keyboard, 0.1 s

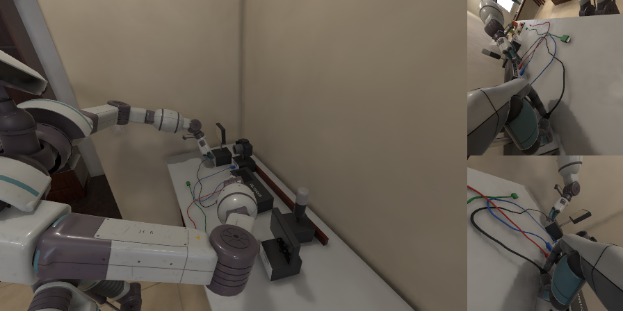R 12 768 888, 33 88 33, -36 -21 91, 0, tips 25 42 133, 28 70 135, 9 56 78. L -164 767 1239, 34 90 28, -39 -14 91, 0, tips 25 -42 133, 27 -70 135, 9 -56 78. Base. Camera 805, 0 51 86, 100 1 0

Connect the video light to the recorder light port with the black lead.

R> d1 x1 thumb 0 1 -1 index -1 -1 -1 L> d1 x1 thumb -1 -1 -1 index 0 1 0
